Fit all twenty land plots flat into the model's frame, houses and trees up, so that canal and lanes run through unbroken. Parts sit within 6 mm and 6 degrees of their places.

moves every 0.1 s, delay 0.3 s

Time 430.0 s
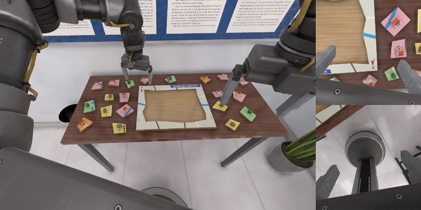C550 R554559298500600500596500471110e601470254 L478606378500600500404500528110e429519345 E516551

hold
R500497500 L500497500
R500491500e500491500 L500491500e500491500
R500483500e500482501 L500482500e500482500
R500475499e500476500 L500475499e500476500
R500471499e499475497 L500472499e500474499
R500472500e499476497 L500473500e500475499
R500477500e500478500 L500476500e500477500
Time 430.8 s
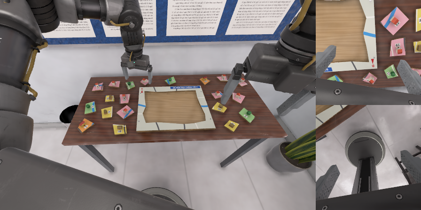C550 R554558298500600500596500472110e601471254 L478605378500600500404500528110e429520345 E516551

R500479500e500478501 L500479500e500479500
R500479500e500478501 L500479500e500478500
R500483500e500479503 L500483500e500481501
R500491499e501486504 L500490500e500488501
hold
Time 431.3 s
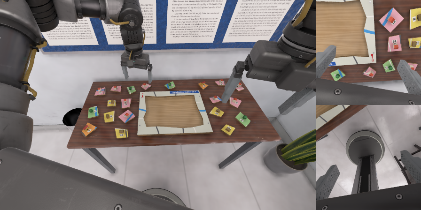C550 R554557298500600500596500471110e601470253 L478604378500600500404500528110e429518344 E516551

R500500500
L500500500
hold
hold
B500500497
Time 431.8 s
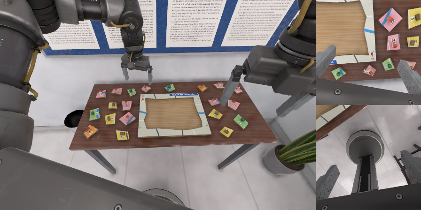C550 R554559298500600500596500472110e601470254 L478606378500600500404500528110e429519345 E516551

B500500486
B500500469
L503499500 B500500452
B500500440
R503500498 B500500434
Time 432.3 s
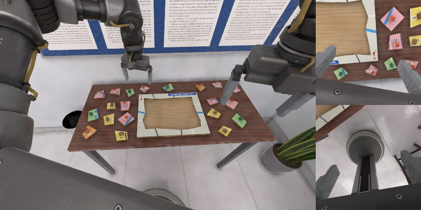C550 R554559298500600500596500471110e601470256 L478606378500600500404500528110e427519343 E516551

B500500436
B500500442
B500500455
B500500473
R498500501 B502500489
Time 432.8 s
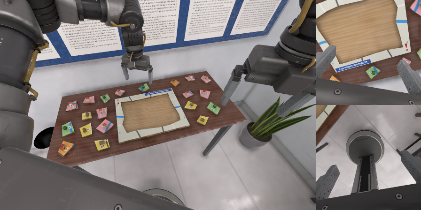C550 R554559298500600500596500471110e601470254 L478606378500600500404500528110e429519345 E516551

L497500500 B510500499
R498500502 L497501501 B525500501
B539500501
B550500501
B556500501
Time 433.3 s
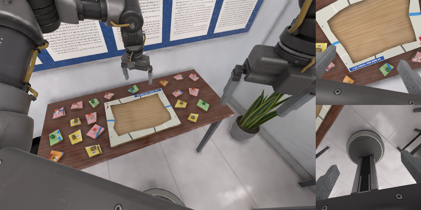C550 R554558299500600501596500472110e601470255 L478605379500600501404500528110e429519345 E516551

B558500500
B552500500
B543500500
B529500500
B514500500
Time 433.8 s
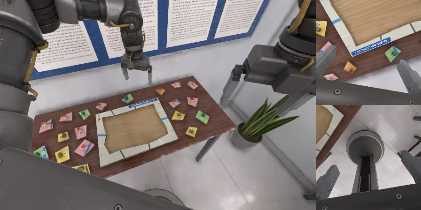C551 R554559298500600500596500471110e600470251 L478606377500600500404500528110e428519342 E516551

hold
hold
hold
hold
hold
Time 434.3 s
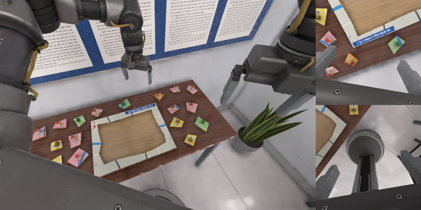C550 R554559299500600500596500472110e601470255 L478606378500600500404500528110e429519346 E516551

hold
hold
hold
E506502
E527507
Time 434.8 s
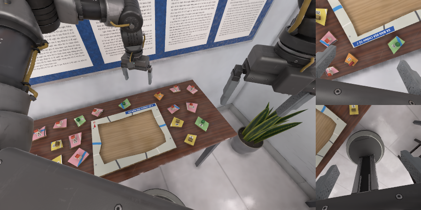C550 R554559298500600500596500472110e601470254 L478606378500600500404500528110e429519345 E516551

E556515
E580522
E586524
E569519
hold
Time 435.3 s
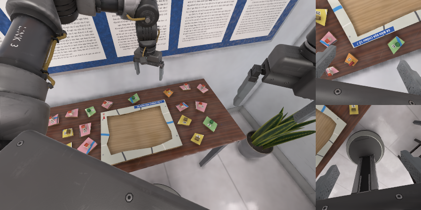C554 R568558285500600500587500450110e603469231 L512605380500600500413500550110e456518359 E529554

hold
hold
hold
hold
hold
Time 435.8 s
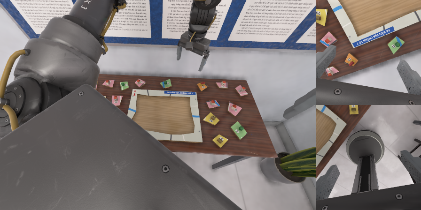C557 R576557272500600500576500435110e601468213 L539604376500600500424500565110e481517366 E540557

hold
R505508505500504500460 L494510503500501500460
R511518510500508500460 L487521506500501500460
R519532513500513500460 L478534511500502500460
R524543512500517500460 L470543515500503500460
R527551503500520500460e525525519 L462548518500503500461
R529555493500522500469 L457548519500503500500
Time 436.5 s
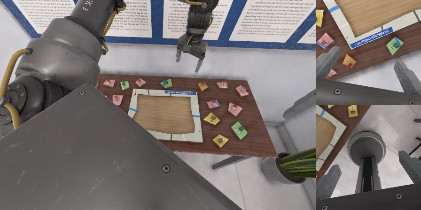C557 R580563276500600500569500428089e604472218 L535611378500600500425500566083e478522369 E540557

R530555485501522499500 L453545520500503500500e466523509
R532553482501522499500e541543502 L452541521500504500500e462526508
R534551480501522500500e547552495 L450538522500504499500e459529506
R536550478500522500500e546555488 L448536524501503500500
R537549474500522500500e542556479 L445534526501503500500
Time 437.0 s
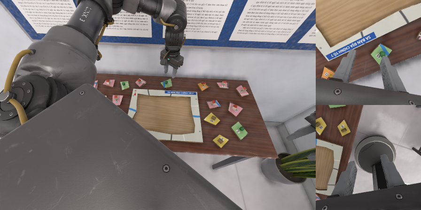C557 R597592271500600500535500406044e620487224 L511636389500600500430500571044e462535374 E540557

R536546471500522499500e538557472 L444531526500503500500e461524498
R536543468500522499500e533553464 L442527525500504500500
R536542465500522499500e525547460 L443525525500504500500
R535540462500522500500e520546453 L449521523501503500500e472517495
R533539459500522500500 L457518519501502500500e477518496
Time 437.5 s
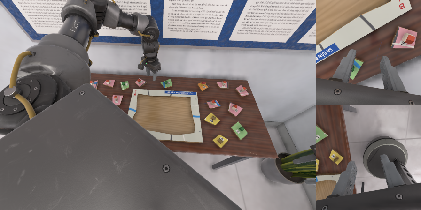C557 R614616257500600500497500400044e640515213 L483652402500600500434500575044e442548375 E540557

R532538456500522500500 L469512513e484511496
R530536455500521499500e504538447 L482506508500501500500
R535533458500522499500 L492502504
R540532462500522500500
R544530467500521500500e495524459
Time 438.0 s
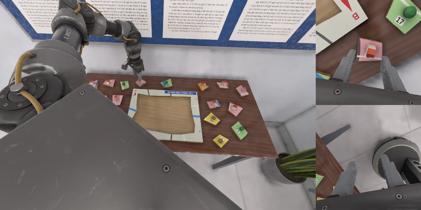C557 R630635236500600500461500408044e647536188 L467659410500600500437500577044e433553373 E540557

R542528471500519499500
R535522476500516499500
R525516483500511499500
R513508491501506499500
hold
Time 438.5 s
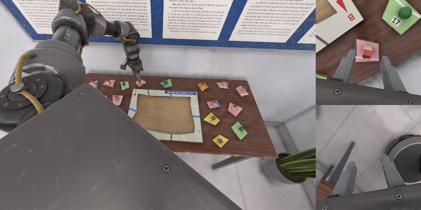C557 R649649221500600500433500426044e644548170 L467659410500600500437500577044e433554373 E540557

hold
R500499501500500500500
hold
hold
L503510502
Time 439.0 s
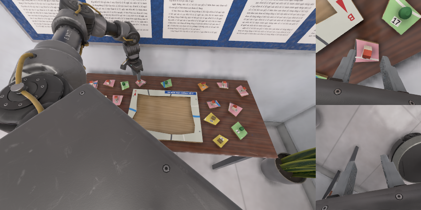C557 R652650220500600500430500428044e644549168 L467659410500600500437500577044e433554373 E540557

L506520505501501500500
L506529506
L505530505
L502524502
L501515500
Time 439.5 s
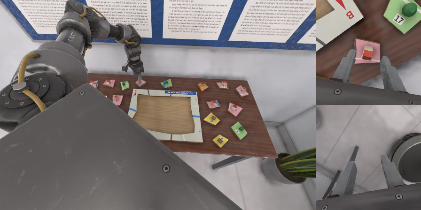C557 R652650220500600500430500428044e644549168 L469666412500600500437500578044e437558374 E540557

L500507499
hold
hold
L500500500500500500468
hold
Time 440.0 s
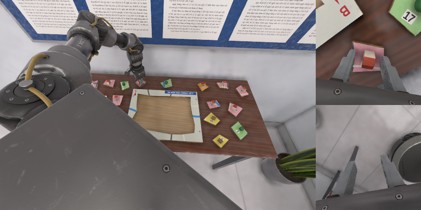C557 R652650220500600500430500428044e644549168 L469673412500600501437499578044e441564373 E540557

L500501500
hold
L500500500
hold
hold
hold
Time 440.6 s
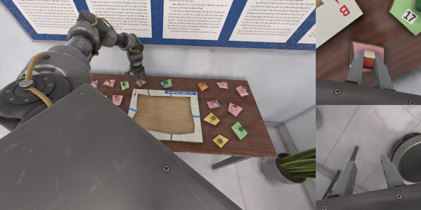C557 R652650220500600500431500428044e644549168 L469673412500600501437499578018e441564373 E540557

L499489500
L500478499500501500500
L503466497500509500500
L506463492499519500500
L510469486499531500500
L515478480500542500500
L519488476500548500500
